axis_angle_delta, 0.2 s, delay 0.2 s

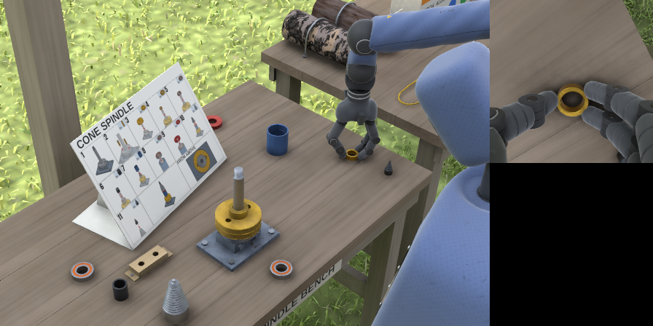R 659 -553 22, -1 0 -100, -61 -79 0, 27, tips 0 -26 176, 15 23 178, -15 23 178. Base. Camera -255 856 1297, 53 -57 -62, -73 -69 1

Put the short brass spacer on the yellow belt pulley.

position: 0.0 0.1 0.4; gripper: 1.0; thumb: 0.0 2.5 -1.0; index: 0.0 -1.8 -0.7; middle: 0.0 -1.9 -0.7
base: 0.0 0.0 0.0
